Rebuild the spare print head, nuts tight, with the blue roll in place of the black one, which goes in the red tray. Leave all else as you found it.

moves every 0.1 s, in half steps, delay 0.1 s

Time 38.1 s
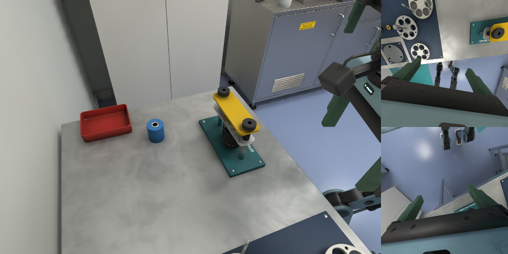C545 R599567390500600500499500400110e610534463 L556573311500600501500499600110e593533245

hold
B500499502
B500496507
B501492514
B501487521
B502483528
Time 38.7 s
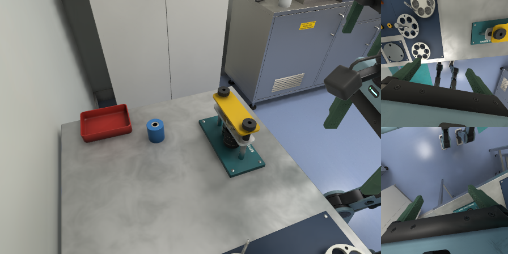C545 R597567389500600500502500400110e607534463 L557573310500600501497499600110e595533245

B502480534
B503477539
B503474544
B504470550
B504468554
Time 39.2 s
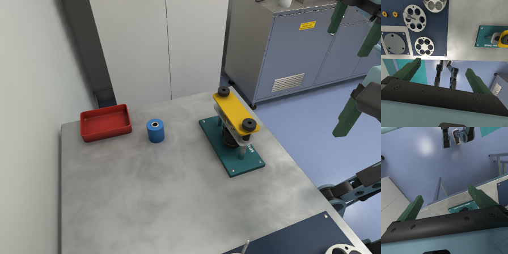C545 R588567390500600500519500402110e585534464 L562573304499600501481499598110e611533247

B504466557
B505465560
B505464563
B505463564
B505462564
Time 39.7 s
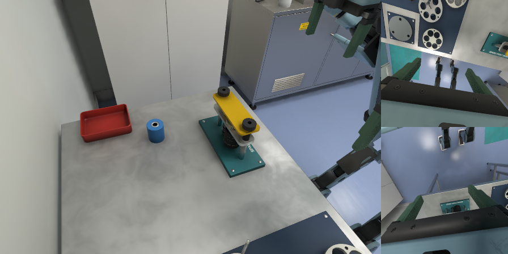C545 R577567388500600500538500408110e562534460 L569573299499600501461499592110e627533252

B505462564
B505463562
B505464560
B505466558
B504468555
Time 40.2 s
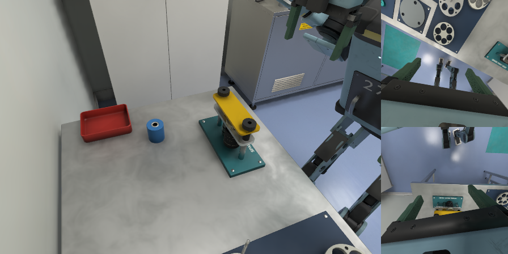C545 R565567383500600500561500421110e529534447 L580573295499600500439499579110e650533265

B504470551
B503473547
B503476542
B502479536
B502483529
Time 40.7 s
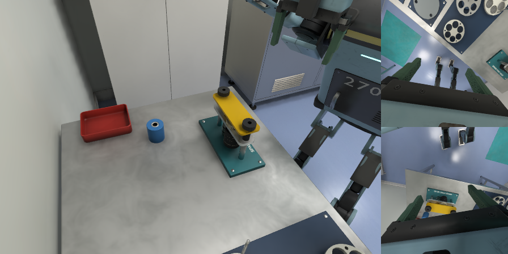C545 R557567377500600500574500432110e511534434 L587573293499600500426499567110e661533276

B501486522
B501490516
B501495509
hold
hold
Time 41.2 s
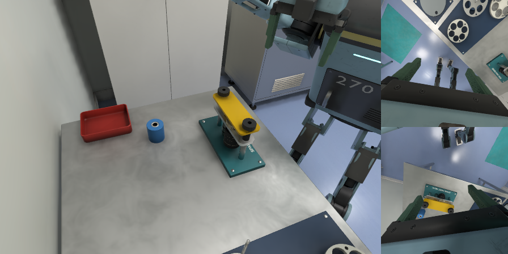C545 R555567375500600500577500436110e506534430 L589573293499600500423499563110e664533280

hold
hold
hold
hold
hold
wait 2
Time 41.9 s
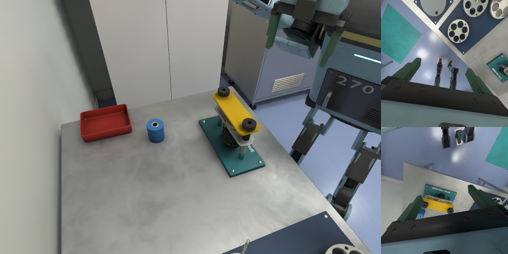C545 R555567375500600500577500436110e506534430 L590573293499600500423499563110e664533280

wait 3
R497500499500510500460
R493500500500526500460
R484500501500558500460
R477500501500586500460
R472500502500602500464
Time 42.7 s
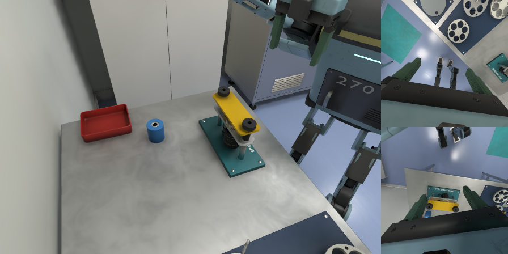C545 R553567375500600500553500415073e506534433 L590573293499600500423499563110e664533280

R471500500500608500500
R471500500500610500500
R471500500500608500500e498506516
R471500500500608500500e497508514
R471500500500610500500e497508514
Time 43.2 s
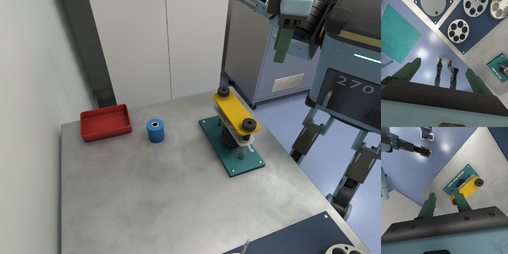C545 R545567375501600500456501410044e506534438 L590573293499600500423499563110e664533280

R471500500498612501500e497508514
R469500501500612500500e495512511
R469500501500610500500e497510509
R469500501500612500500e499506510
R471500500500612500500e497510509
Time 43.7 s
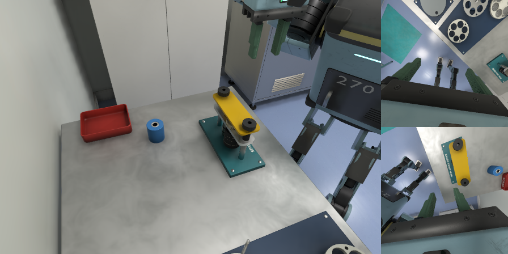C545 R538567375501600500401501483044e505537441 L590573293499600500423499563110e664533280

R471500500500612500500
R471500500501612502500e497508509
R469500501501612502500e498506508
R469506501500610500500
R472516502498610501500e495516511
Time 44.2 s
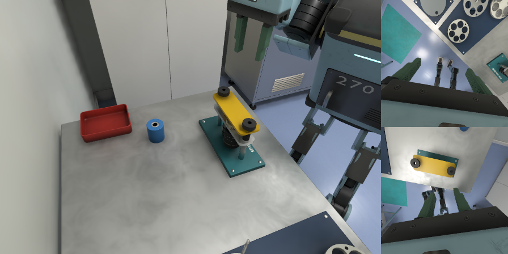C545 R529567376500600500437500578044e504539444 L590573293499600500423499563110e664533280

R472542502500612500500
R469566501500612500500
R472572502500604500500
R477564501500592500500
R484542501500564500500
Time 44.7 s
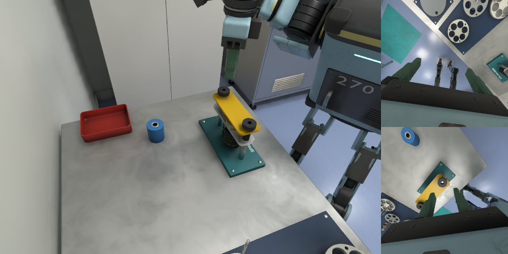C545 R521581376500600500543500590044e502546449 L589573293499600500423499563110e664533280

R491522501500536500500
R497508499500516500500
hold
hold
hold
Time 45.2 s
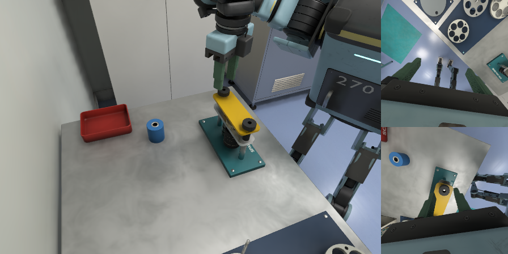C545 R519586376500600500564500577044e502548449 L590573293499600500423499563110e664533280

hold
R502508499
R501516497e501498502
R501528497
R500534500
R500530500
R500516500
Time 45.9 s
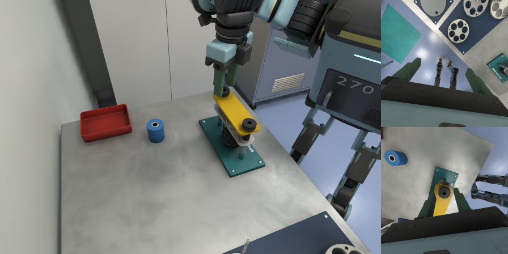C545 R519592375500600500564500577044e502549450 L590573293499600500423499563110e664533280

R500506500
hold
hold
R500500500500500500460
R500500500500500500460
R500500500500500500460
